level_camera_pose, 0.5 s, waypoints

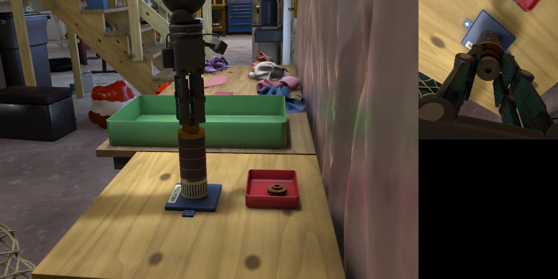R -46 224 824, 0 100 0, 21 0 -98, 27. Base. Camera 418, -1 33 95, 100 4 0
R488556456500600500521500402027 B500500500

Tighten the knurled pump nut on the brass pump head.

R488556456499600500555500417043 B501500500
